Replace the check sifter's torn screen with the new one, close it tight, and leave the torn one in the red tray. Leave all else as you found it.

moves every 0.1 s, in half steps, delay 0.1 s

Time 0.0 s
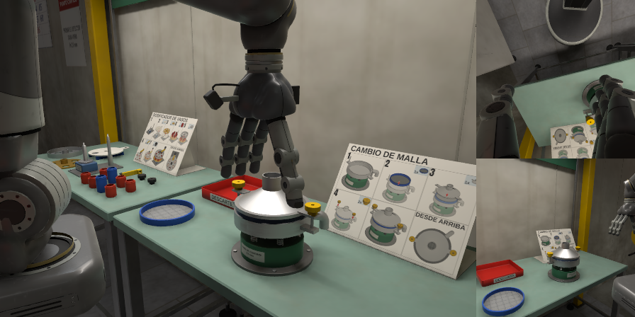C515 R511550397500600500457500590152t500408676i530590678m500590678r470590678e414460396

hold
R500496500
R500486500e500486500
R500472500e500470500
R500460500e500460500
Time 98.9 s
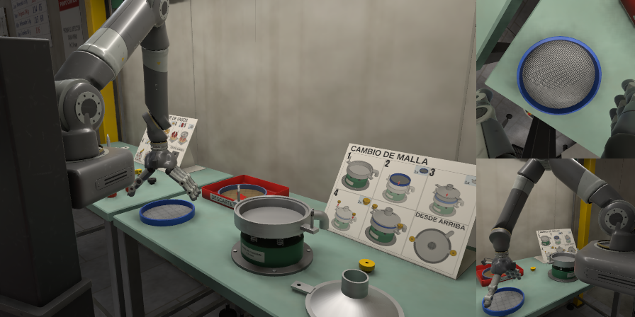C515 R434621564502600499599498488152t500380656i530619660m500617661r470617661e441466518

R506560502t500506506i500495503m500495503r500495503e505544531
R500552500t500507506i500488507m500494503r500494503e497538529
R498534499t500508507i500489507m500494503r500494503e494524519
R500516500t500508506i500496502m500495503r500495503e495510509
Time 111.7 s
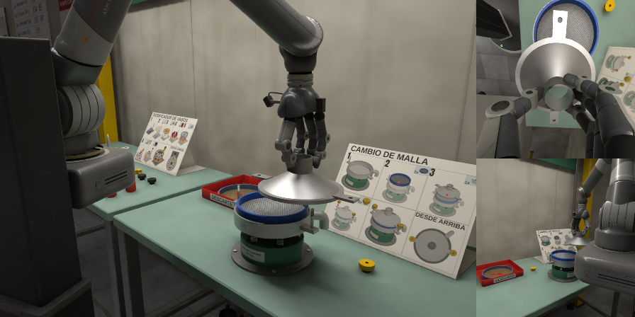C515 R534561470502600502571497571049t500468675i530522676m500540679r470525677e455439437

R448522584500504500500t500525492m500473493r500488496e500498525
R454536573
R468540549502502501500
R484536522502502501500
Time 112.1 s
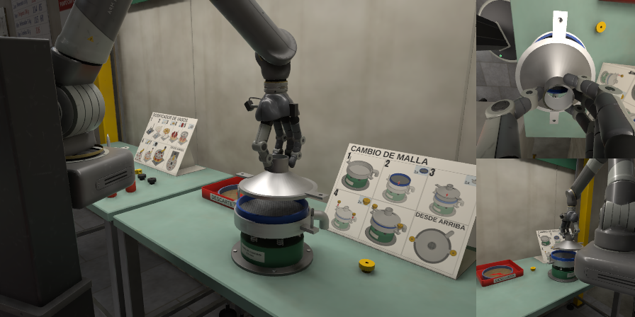C515 R523568488502600501572498569049t500467675i530522676m500540679r470525677e457440443

R497522503
R500506500
hold
hold
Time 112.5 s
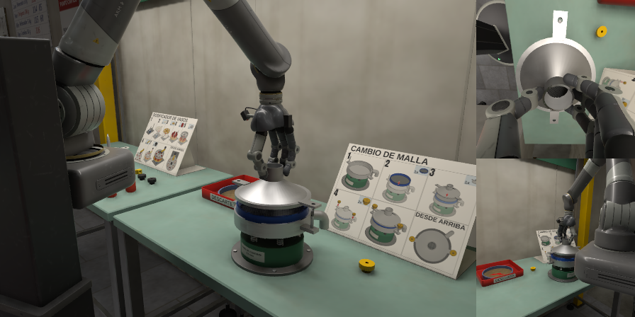C515 R522572489502600502573497568049t500467675i530522676m500540679r470525677e459441443

hold
R498500499501500498500
R498504499
R498506499501500498500
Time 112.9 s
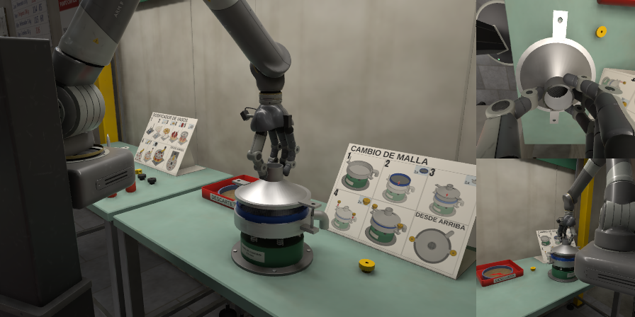C515 R522573489502600502573497568049t500467675i530522676m500540679r470525677e459441443

R498508499
R498508499
R500506500
R500506500
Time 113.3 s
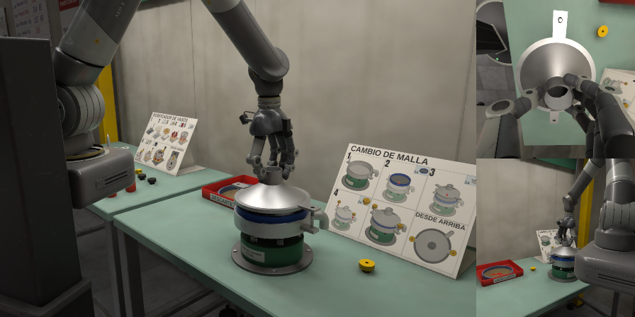C515 R522575489503600502573496568049t500467675i530522676m500540679r470525677e460442443

R500506500
R498506499
R498508499
R500508500
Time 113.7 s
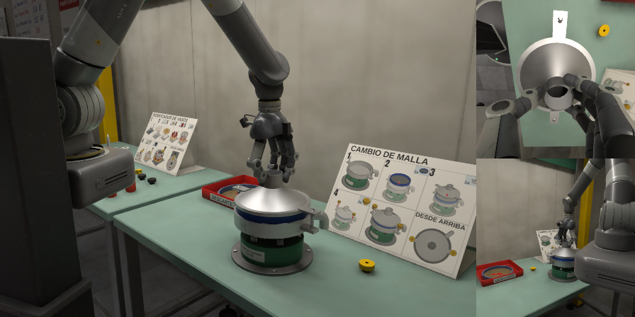C515 R522578489503600502573496568049t500467675i530522676m500540679r470525677e462443443

R500508500
R500506500
R498506499
hold
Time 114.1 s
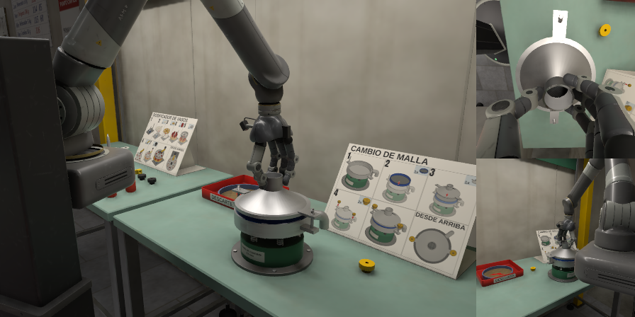C515 R522579489503600503573496568049t500467675i530522675m500540679r470525676e463443444

R500496500
hold
hold
hold
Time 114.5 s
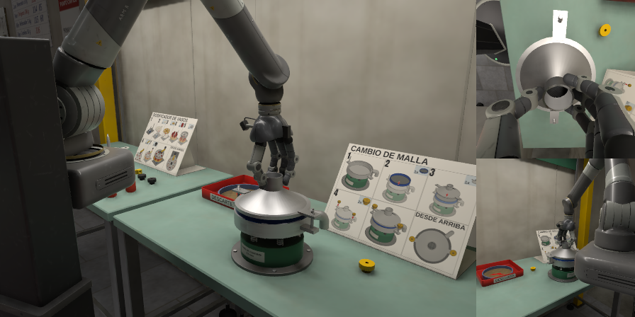C515 R522579489503600502573496568049t500467675i530522675m500540679r470525676e462443444

Rt500524492m500473492
hold
R498502499t500520495i500495499m500478495r500490497
Rt500508499i500498500m500491499r500496499
Rt500499500i500501500m500501500r500501500
Rt500498500i500502500m500502500r500502500
Rt500497500i500504500m500503500r500503500
Rt500496500i500505500m500504500r500504500
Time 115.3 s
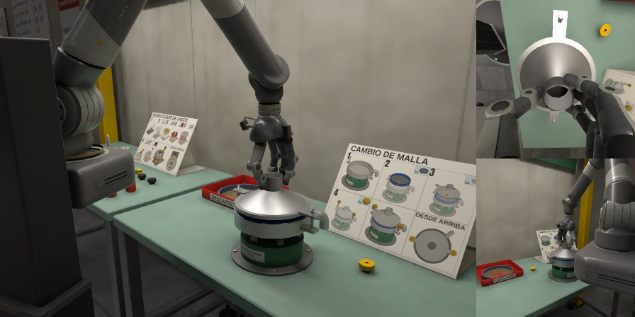C515 R522579489503600502573496568054t500465675i530523676m500542679r470527677e462443444

Rt500488500i500519501m500511499r500517500
Ri500520501m500509499r500520500
Ri500516502m500504500r500514501
Rm500497500
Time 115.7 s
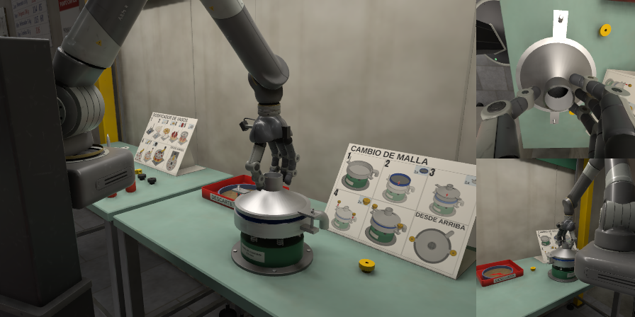C515 R522580489503600502573496568072t500455676i530541677m500551678r470543677e462443444

R500496500m500495500r500500501
R500478500
R503458499500498500500t500503500i500497500m500497500r500497500
R522444490500488500500t500505500i500495500m500490500r500490500
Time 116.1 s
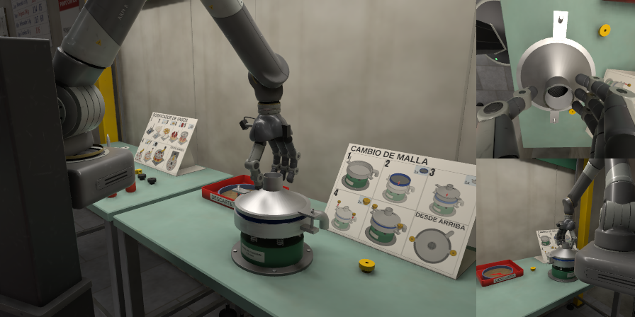C515 R522576489503600502573496569071t500453675i530545678m500547678r470545678e460441443

R550442480499472502500m500489500r500495500
R581476469499458504500t500505500i500495500m500495500r500495500
R603518461497446501500t500505500i500495500m500496500r500496500
R608546459497442501500i500495500e589570465
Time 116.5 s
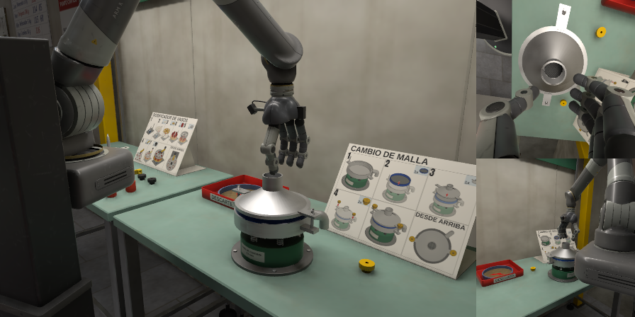C515 R535568484502600503554497584057t500458676i530540678m500538678r470539678e467446438

R603556459498444499500i500499500m500497500r500498500e586580467
R601560459501446498500t500510498i500495499m500493499r500495499
R600564463499446497500t500502500i500498500m500498500r500498500
R598568464499446497500i500499500m500501500r500499500
